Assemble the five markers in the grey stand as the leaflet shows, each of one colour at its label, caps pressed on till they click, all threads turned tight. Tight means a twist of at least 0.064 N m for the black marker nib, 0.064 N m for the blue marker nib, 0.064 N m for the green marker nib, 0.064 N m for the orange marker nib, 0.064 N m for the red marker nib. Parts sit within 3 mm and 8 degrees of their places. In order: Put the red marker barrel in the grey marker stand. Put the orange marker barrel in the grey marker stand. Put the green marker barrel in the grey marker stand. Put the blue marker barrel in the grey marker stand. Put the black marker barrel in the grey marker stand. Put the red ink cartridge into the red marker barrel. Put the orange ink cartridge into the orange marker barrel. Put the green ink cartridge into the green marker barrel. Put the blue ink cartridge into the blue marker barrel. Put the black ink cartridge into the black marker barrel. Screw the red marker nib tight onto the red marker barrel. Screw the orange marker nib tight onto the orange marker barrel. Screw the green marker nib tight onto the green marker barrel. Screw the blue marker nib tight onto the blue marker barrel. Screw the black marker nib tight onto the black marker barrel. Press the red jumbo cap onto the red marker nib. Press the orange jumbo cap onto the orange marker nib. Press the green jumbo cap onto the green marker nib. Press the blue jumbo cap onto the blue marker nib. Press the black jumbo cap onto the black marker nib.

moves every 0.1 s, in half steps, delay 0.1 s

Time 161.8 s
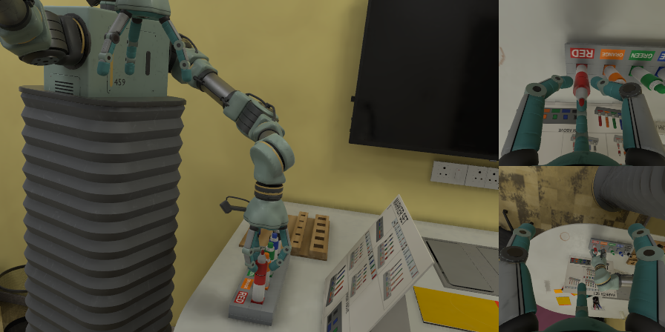C512 R448506448500600500554500584142t500418647i571541647m429541647e392469411 L512603471500600500462500593033t500524647i521488647m479487647e504534541

L499498504500500500500
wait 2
L499496502500504500500t500496500i495502500m504503500
L499496502500506500500t500495500i495503500m505503500
L499496504500508500500t500495500i495503500
L499498504500514500500t500495500i495503500m505503500
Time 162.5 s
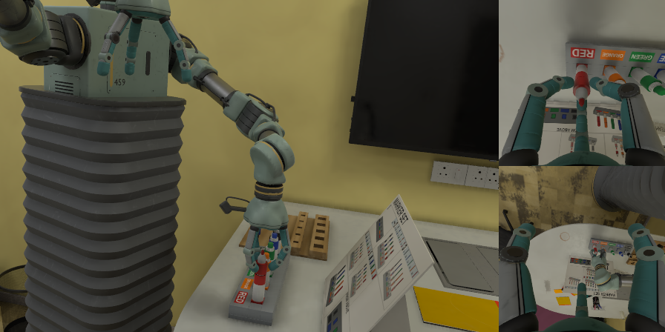C512 R448506448500600500554500584142t500418647i571541647m429541647e392469411 L512603471500600500464500593025t500521647i518490647m482489647e504534540

L499498504500542500500t500499499i498501499m502501499
L499498504500576500500t500495498i493504497m507504497
L499498504500604500500t500492495i488507493m512506493
L499498504500616500500t500489495i486509492m515508492
L499498502500620500500
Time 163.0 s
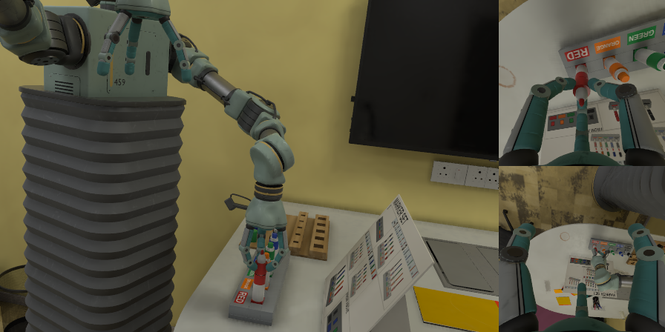C512 R448506448500600500554500584142t500418647i571541647m429541647e392469411 L512603471500600500514500599021t500519646i516491647m483491646e505531540

L499498502500622500500m514506493
L499498504500622500500
L499498504500622500500
L499498504500622500500
L499498504500622500500
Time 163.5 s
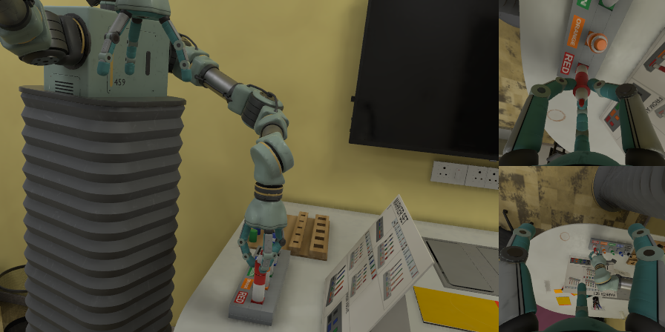C512 R448506448500600500554500584142t500418647i571541647m429541647e392469411 L512604471500600500590500544021t500518646i516491646m484491646e507526539

L499498504500622500500
L499498504499622502500
L499496504499622502500
L497496503500622500500
L497498503500622500500
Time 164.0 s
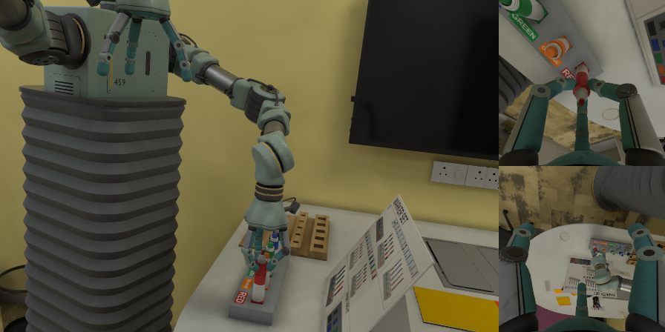C512 R448506448500600500554500584142t500418647i571541647m429541647e392469411 L512604471500600500587500451021t500518646i516491646m484491646e508521538

L497498503500622500500
L499498504500622500500
L499496504498622499500
L499496504500622500500
L499498504500622500500
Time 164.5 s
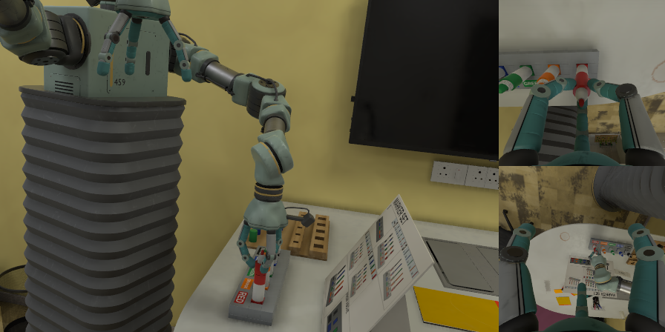C512 R448506448500600500554500584142t500418647i571541647m429541647e392469411 L512604471500600500509500400021t500518646i516491646m484491646e508518536

L499498504500624500500i487509492m514505493
L499498504500624500500
L499496504500622500500
L499496504500622500500
L499496504500622500500
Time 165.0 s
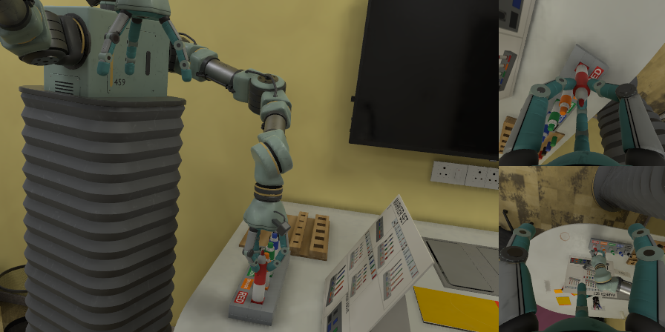C512 R448506448500600500554500584142t500418647i571541647m429541647e392469411 L512604471500600500422500437021t500518646i516491646m484491646e508515535

L499496504500622500500
L499498504500622500500
L499498504500622500500e494504492
L499496504500622500500
L499496504500622500500
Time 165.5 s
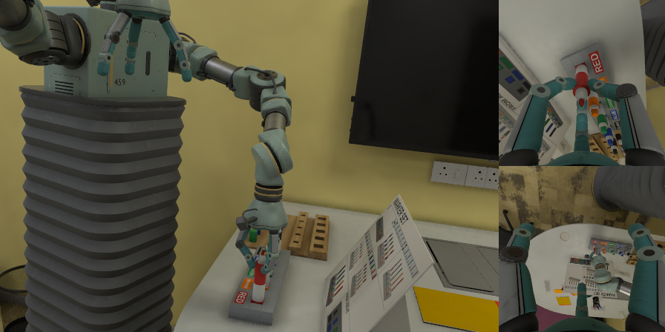C512 R448506448500600500554500584142t500418647i571541647m429541647e392469411 L512604471500600500404500529021t500518646i516491646m484491646e508513534

L499496504500622500500
L497498503500616500500
L499496502500580500500
hold
L499496504500510500500
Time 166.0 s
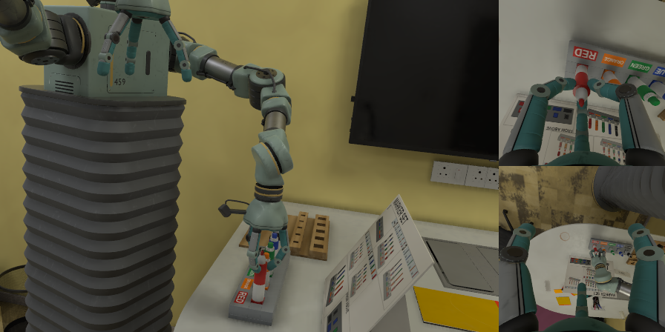C512 R448506448500600500554500584142t500418647i571541647m429541647e392469411 L512604471500600500456500590021t500518646i516491646m484492646e508512534

Lm515504494
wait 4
L499496504
hold
hold
L499496504500498500500t500495498i493505497m508502497
L499496504500494500500t500499500i499500500m501500500
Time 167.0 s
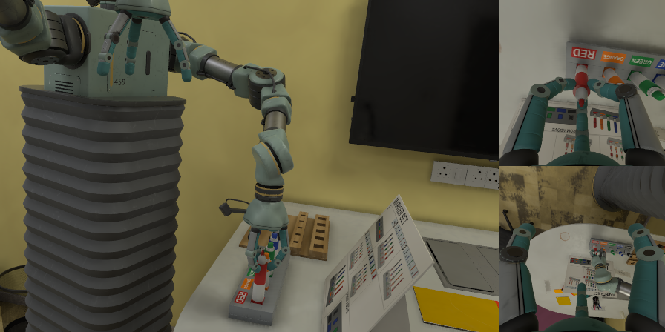C512 R448506448500600500554500584142t500418647i571541647m429541647e392469411 L512604471500600500457500590021t500518646i516490646m484491646e508512534

L499496504500492500500t500502500i501499500m499499500
L499496504500488500500t500503500i502499500m498499500
L499496504500468500500t500504499i503499499m497498499
L499496504500444500500t500503500
L499496504498424499500t500501500i502499500
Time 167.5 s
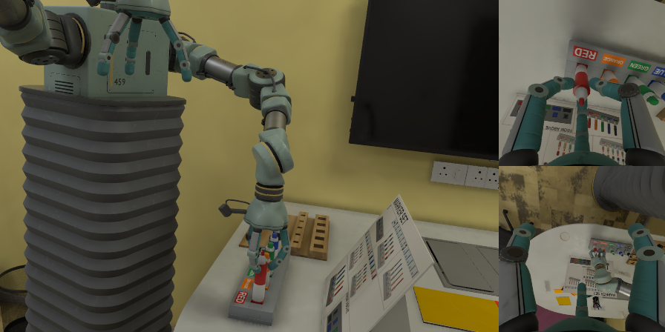C512 R448506448500600500554500584142t500418647i571541647m429541647e392469411 L512604471500600500440500580029t500523646i519489646m480489646e508512534

L499496504498414499500t500501500i502499500
L497496503500410500500t500501500
L497498503500414500500m499499501
L497498503500440500500t500501501
hold
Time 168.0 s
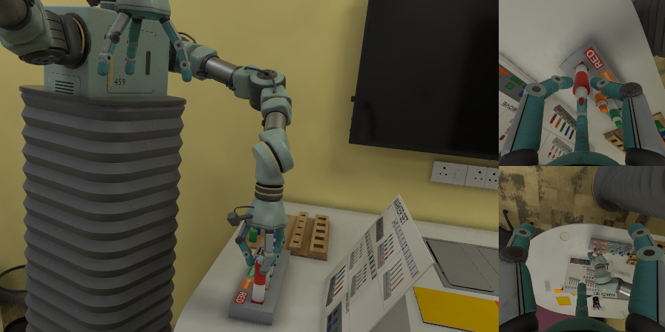C512 R448506448500600500554500584142t500418647i571541647m429541647e392469411 L512604471500600500404500527032t500524646i521488646m479488647e508513534

L499496504500492500500
hold
hold
L499496504500504500500t500495500i497502501m504502500
L499496504500506500500m505503500
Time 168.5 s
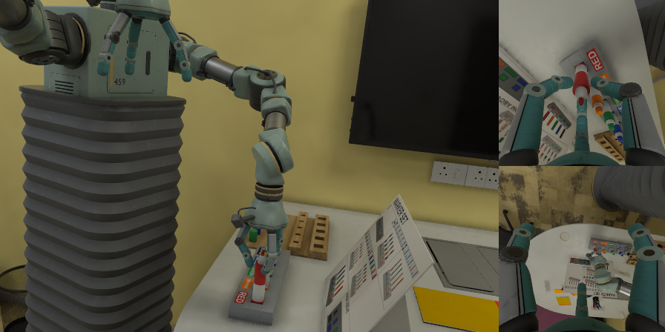C512 R448506448500600500554500584142t500418647i571541647m429541647e392469411 L512604471500600500403500524032t500524647i521488646m479488647e508513534

L499496504500508500500t500494500i496502501m505503500
L499498504498512499500t500495500i495503500m505503500
L499498502498532499500t500499500i497502500m505503500
L499498504500554500500t500497499i496503498m504502498
L499498504500574500500t500493496i491506495m509504495
